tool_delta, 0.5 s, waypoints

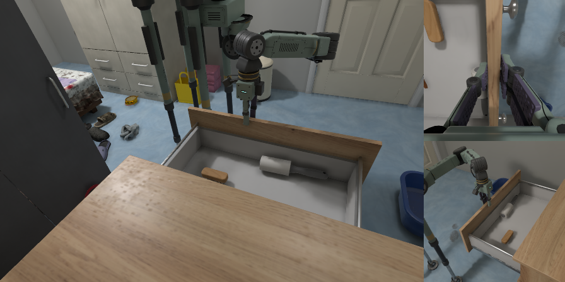R 80 469 665, -2 100 -4, 44 4 90, 18. Camera 1223, -6 64 76, 100 10 0

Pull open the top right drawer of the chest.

R499572497498500500482
